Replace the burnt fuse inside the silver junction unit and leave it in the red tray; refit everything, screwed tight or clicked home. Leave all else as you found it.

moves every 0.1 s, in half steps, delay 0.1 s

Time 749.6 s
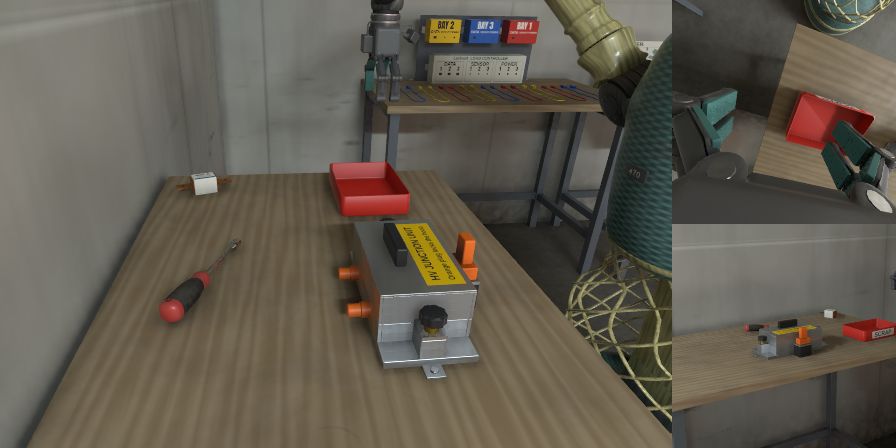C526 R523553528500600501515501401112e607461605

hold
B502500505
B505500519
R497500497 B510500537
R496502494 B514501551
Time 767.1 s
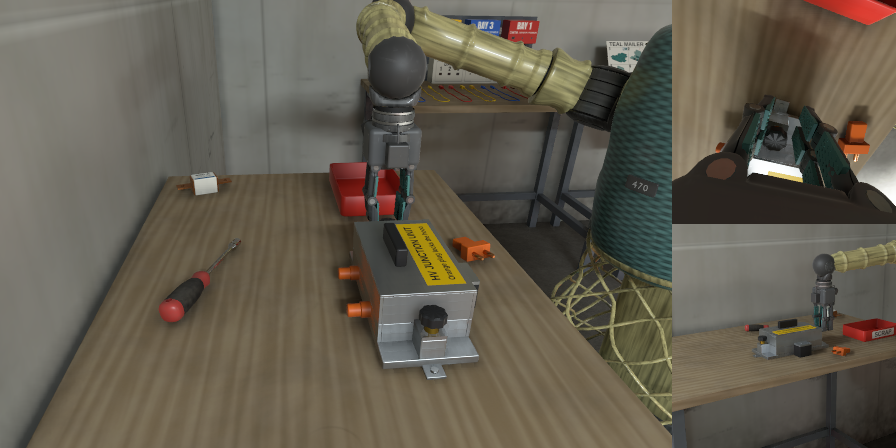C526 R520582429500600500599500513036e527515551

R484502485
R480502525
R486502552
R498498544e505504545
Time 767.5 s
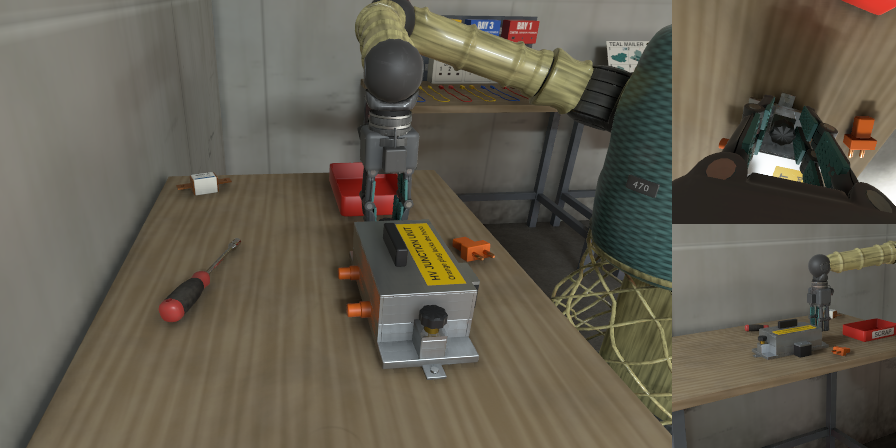C526 R519582429501600501599499514036e526516548

R515496516
R521498473
R514500448
R495502458
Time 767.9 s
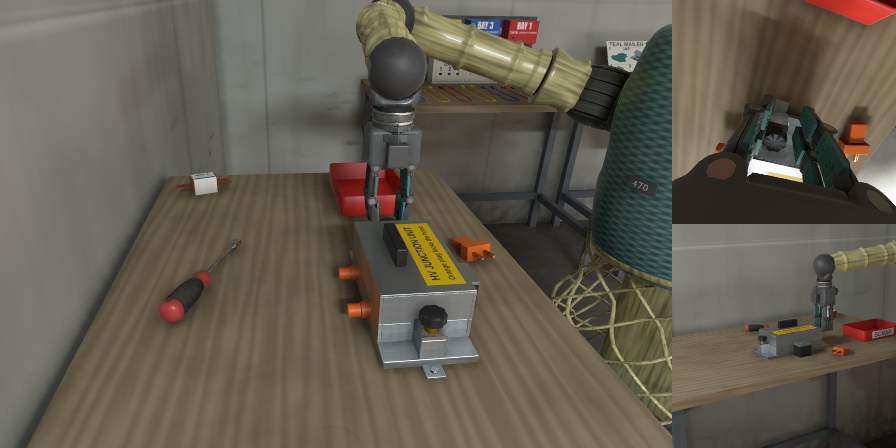C526 R520582429500600500599500513036e527515551

R484502485e496508486
R480500525e500514527
R486500552e504512552
R498498544e507500544
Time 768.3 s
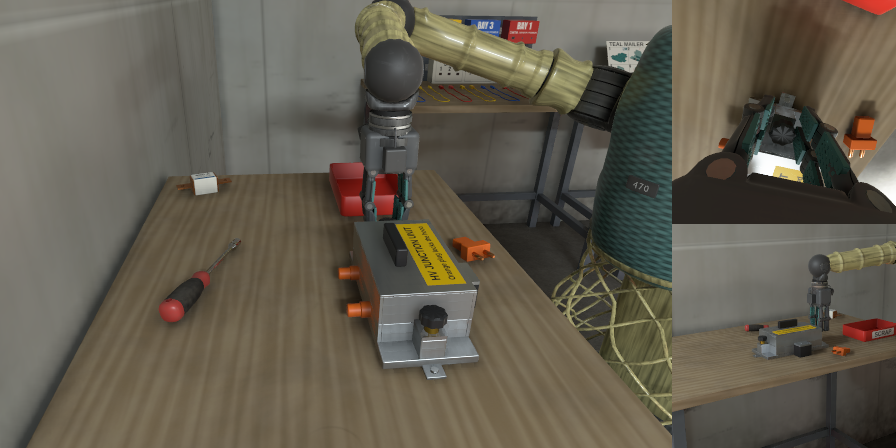C526 R519582429501600501599499514036e526516548

R514496515
R523496472
R514500448
R496502459e494502462
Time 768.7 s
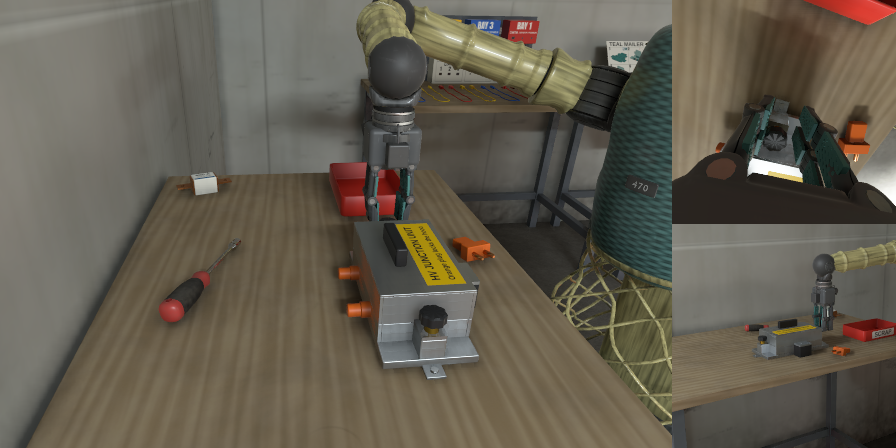C526 R520582429500600500599500513036e527515551

R485502487
R480502525
R484502550
R498498544e505504545
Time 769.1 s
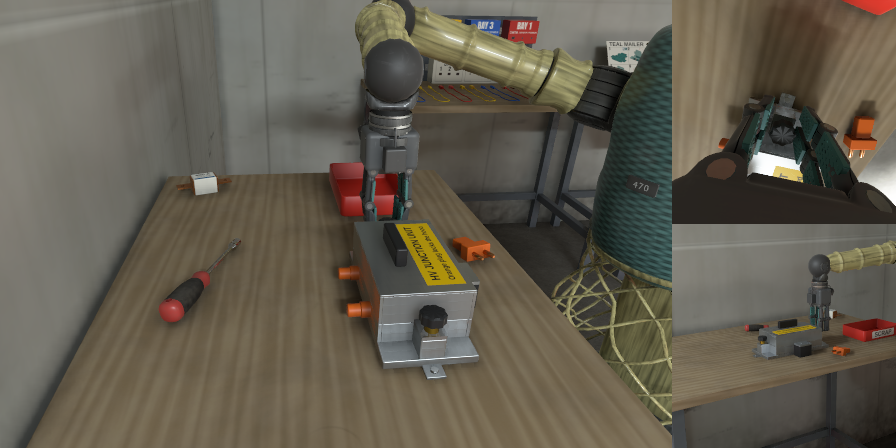C526 R519582429501600501599499514036e526515548

R515496516
R521498473
R514500448
R495502458e494504462
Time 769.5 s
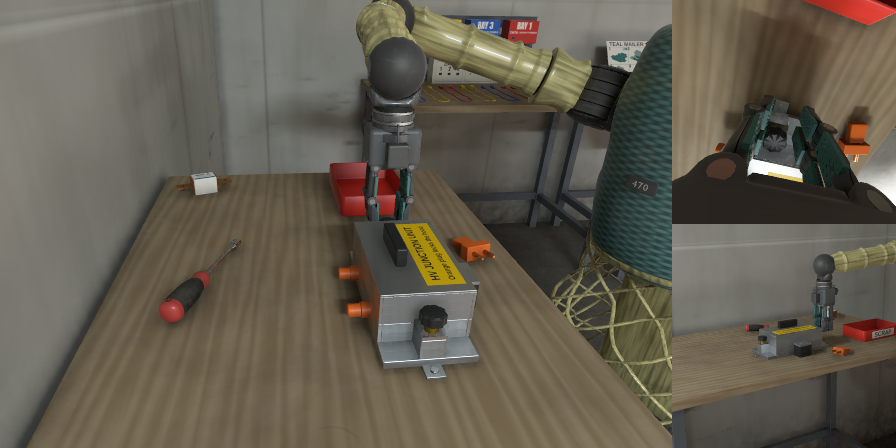C526 R520582429500600500599500513036e527515551

R484502485
R480502525
R486500552
R497498545
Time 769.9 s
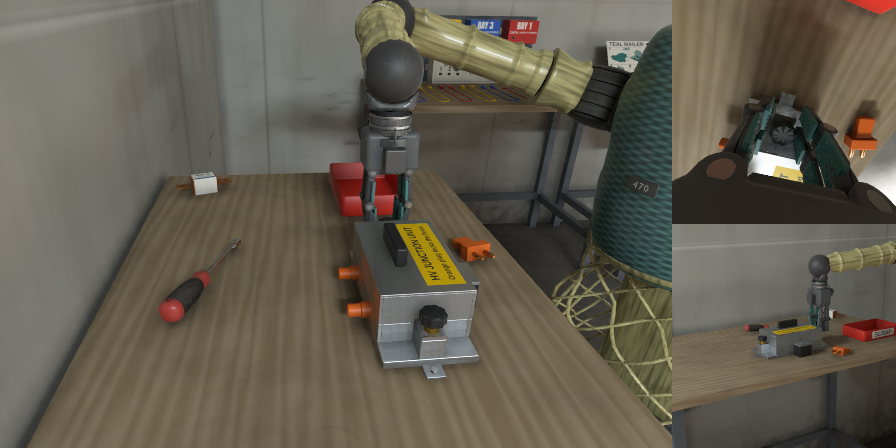C526 R519583429501600501599499514036e526516548

R515496516
R524496473e497498479
R514498448e492502452
R496500456
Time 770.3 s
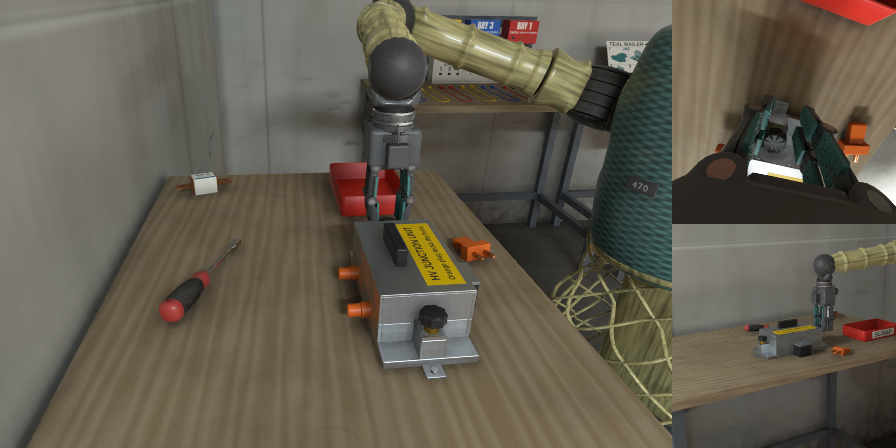C526 R520582430500600501599500513036e527515551

R485502484
R480502525
R486502552
R498498544e505504545
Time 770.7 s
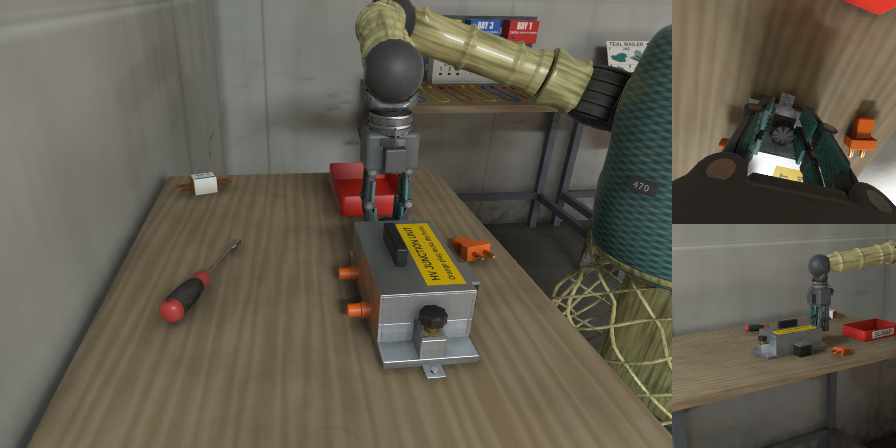C526 R519582429501600501599499514036e527515548

R514496515e502502518
R521498473e497496479
R514500448e495494452
R495502458e494502459
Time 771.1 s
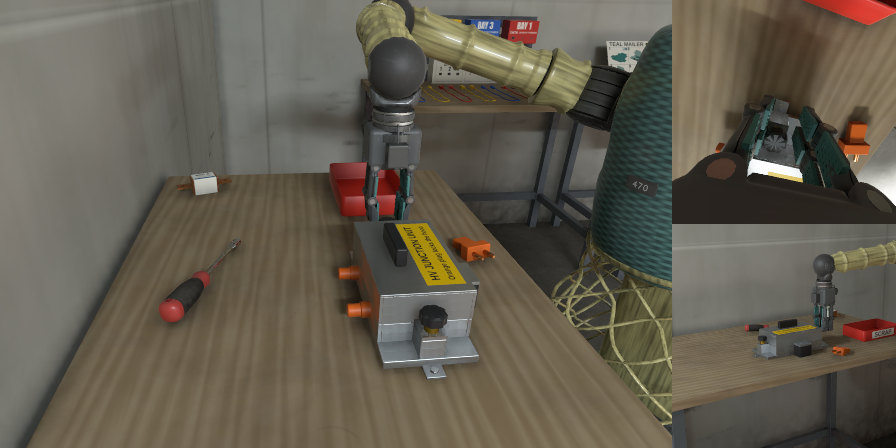C526 R520582429500600500599500513036e527515551

R484502485e496506486
R480500525e501506525
R486500552
R498498544
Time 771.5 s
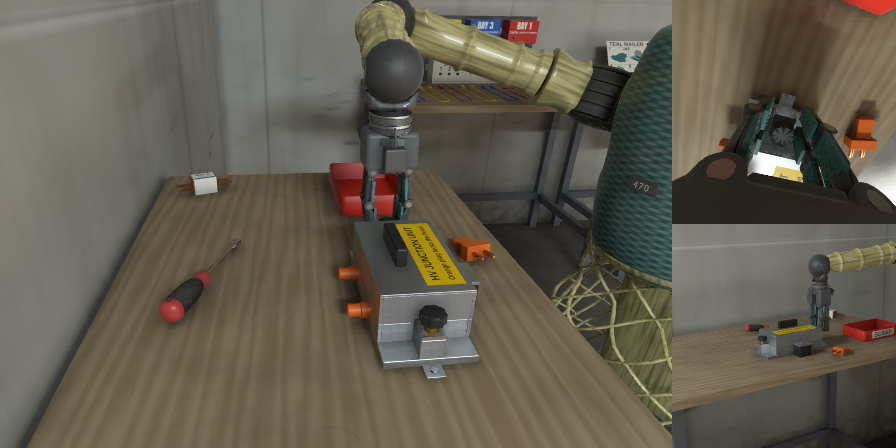C526 R519582429501600501599499514036e526516548

R515496516
R523496472
R514500448e493498451
R495502458e492506461
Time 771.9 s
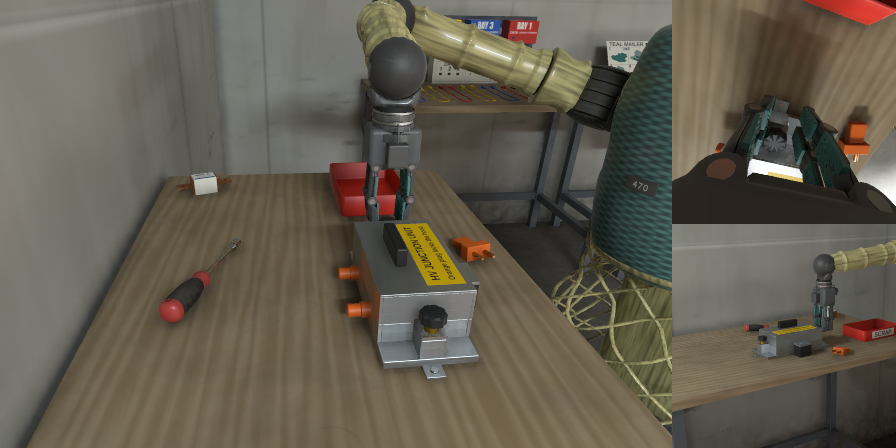C526 R520582429500600500599500513036e527515551

R484502485
R480500525
R486502552
R498498544e507502546
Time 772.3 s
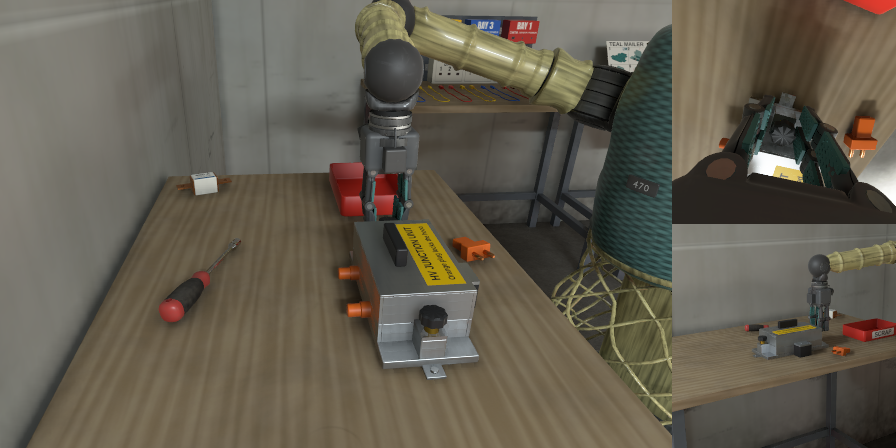C526 R519582429501600501599499514036e526515548

R514496521e504502522
R519496503
hold
hold
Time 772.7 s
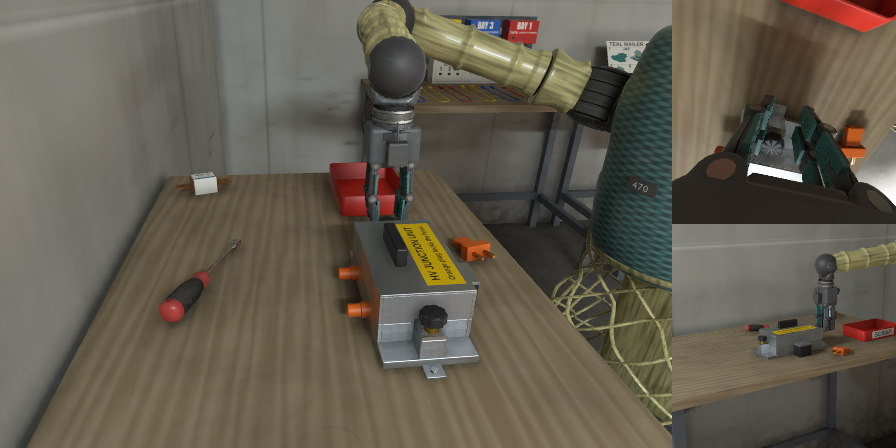C526 R520582433500600500599500514035e527516554

hold
hold
hold
R506500470
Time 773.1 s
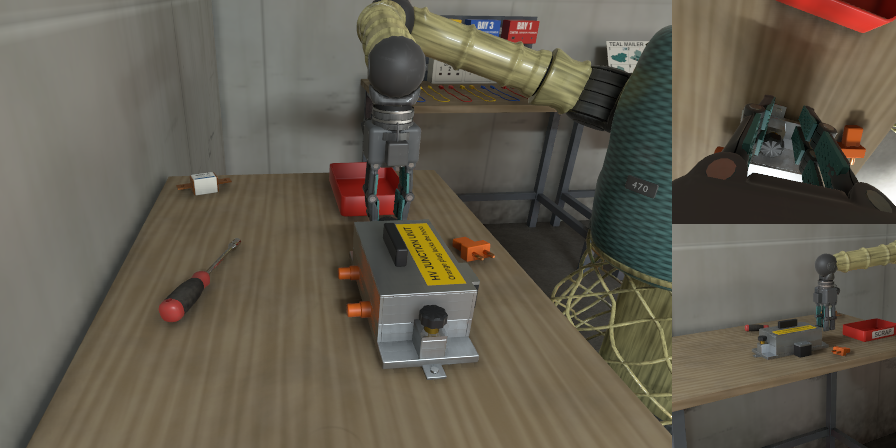C526 R520582433500600500599500514035e527516554

R506502446499500501500
R497502452e492502458
R486502482
R480502525
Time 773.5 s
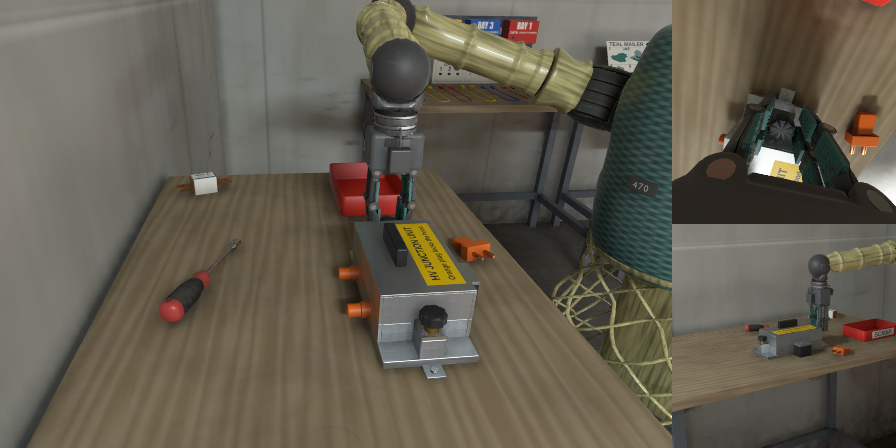C526 R520582425499600500599501513035e526515547

R486504552
R498500544
R515498516e504500517
R523496475e497500476
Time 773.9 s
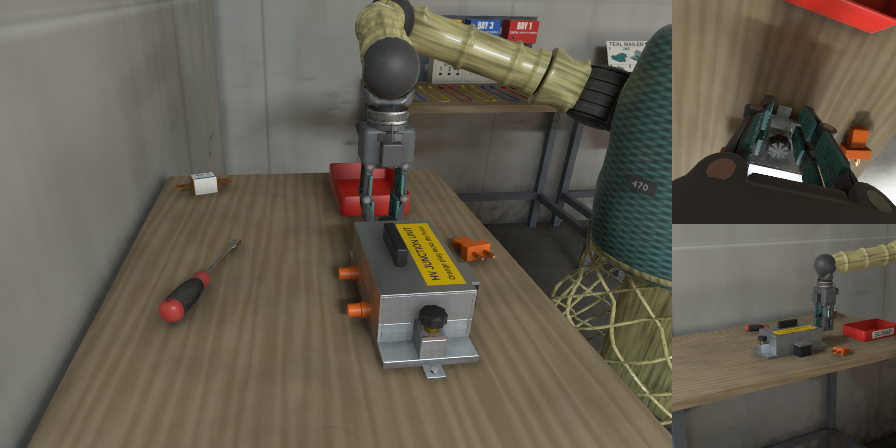C526 R518582433500600499599500514035e527515553

R514500448e493498451
R496502456
R485502484
R480500525
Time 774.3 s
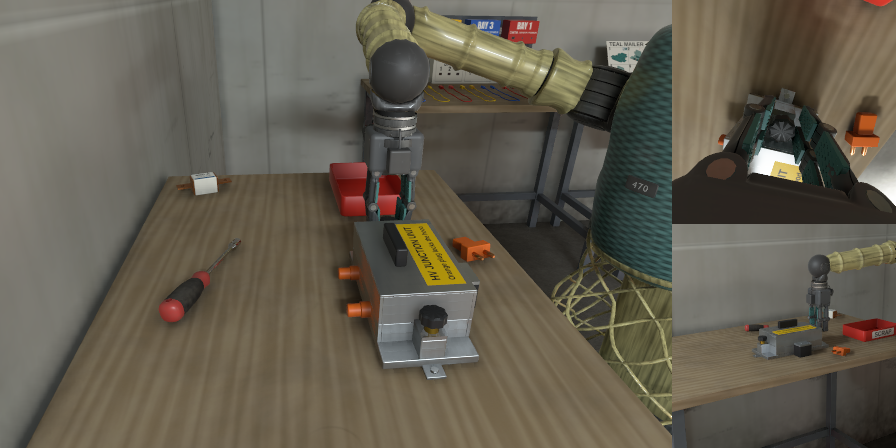C526 R519582425499600500599501513035e526515547

R487500550e504510549
R500498545
R514496518
R521496473
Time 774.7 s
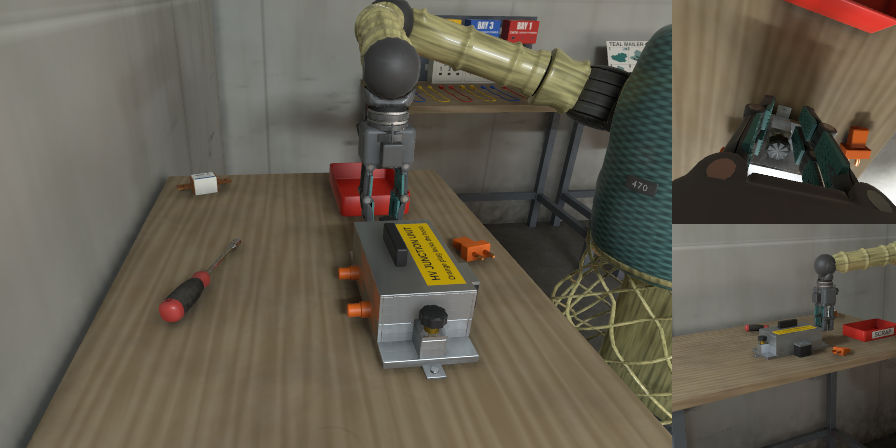C526 R518582433500600499599500514035e527516553

R514500448
R496502456
R485502484e495510485
R481500524e498516523
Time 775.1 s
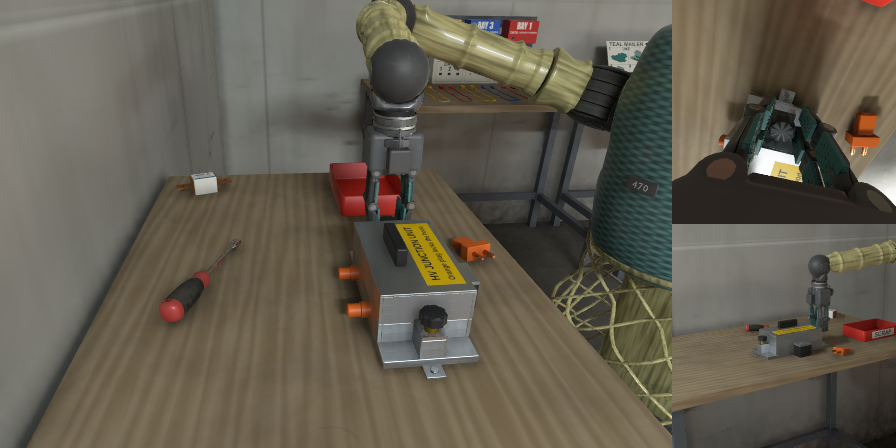C526 R519582425499600500599501513035e527514547

R486502552
R500500545
R515498516
R521496473
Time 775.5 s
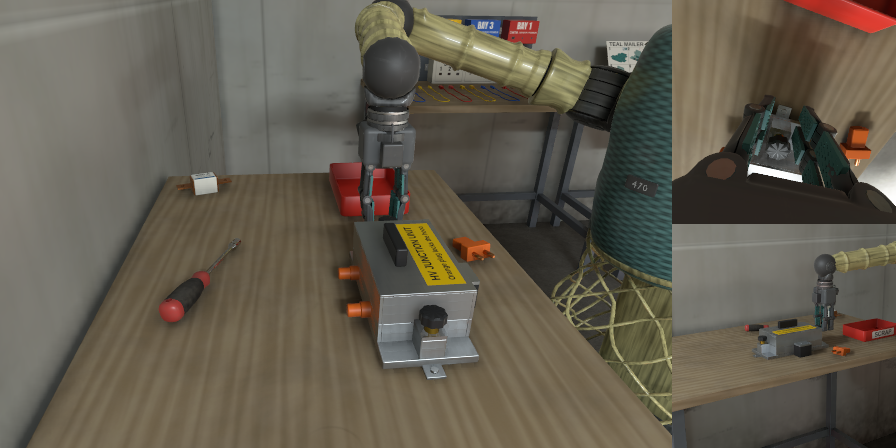C526 R519582433500600499599500514035e527516553

R513498450e493496451
R498500458e494502459
R485502484e496506486
R480502525e501508523
